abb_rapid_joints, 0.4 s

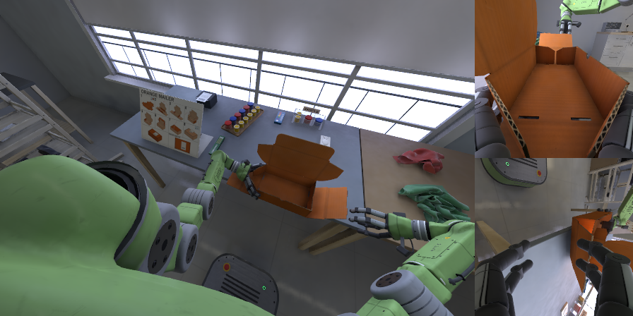R joints 40 1 69 21 106 -153 -54, 469 -324 854, 7 72 -69, 0 69 72, 73, tips 18 -45 147, 18 45 146, -18 45 147, -18 -44 147. L joints 15 7 36 31 117 -124 25, 517 69 811, 1 -97 -23, -100 -2 0, 126, tips 19 89 135, 18 -89 138, -18 -85 139, -18 90 136. Torso joints 662. Base. Camera 102 30 1502, 56 26 -79, 41 -91 0
T_ROB_R: MoveAbsJ [39.7,1.1,69.4,21.2,105.9,-153.2,-53.6], vmax, fine, tool0;
T_ROB_R: g_MoveTo 73.3;
T_ROB_R: Set_thumb [18.5,-44.8,146.6];
T_ROB_R: Set_index [18.4,44.5,146.4];
T_ROB_R: Set_middle [-18.4,44.7,146.5];
T_ROB_R: Set_ring [-18.4,-44.5,146.7];
T_ROB_L: MoveAbsJ [15.1,7.0,36.4,31.4,116.9,-124.3,25.3], vmax, fine, tool0;
T_ROB_L: g_MoveTo 126.1;
T_ROB_L: Set_thumb [18.7,88.8,134.7];
T_ROB_L: Set_index [18.4,-88.6,137.8];
T_ROB_L: Set_middle [-18.4,-84.5,138.9];
T_ROB_L: Set_ring [-18.4,90.3,135.7];
Set_torso [662.0];
Set_base [0.0,0.0,0.0];

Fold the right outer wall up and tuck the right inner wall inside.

T_ROB_R: MoveAbsJ [35.9,-10.4,72.5,31.5,101.2,-146.9,-54.4], vmax, fine, tool0;
T_ROB_R: g_MoveTo 73.7;
T_ROB_R: Set_thumb [18.5,-44.6,146.6];
T_ROB_R: Set_index [18.4,44.6,146.3];
T_ROB_R: Set_middle [-18.4,44.6,146.5];
T_ROB_R: Set_ring [-18.4,-44.1,146.8];
T_ROB_L: MoveAbsJ [15.1,7.0,36.4,31.4,116.7,-124.2,25.2], vmax, fine, tool0;
T_ROB_L: Set_thumb [18.7,83.6,137.6];
T_ROB_L: Set_index [18.4,-75.6,144.8];
T_ROB_L: Set_middle [-18.4,-62.7,146.9];
T_ROB_L: Set_ring [-18.4,62.3,147.7];
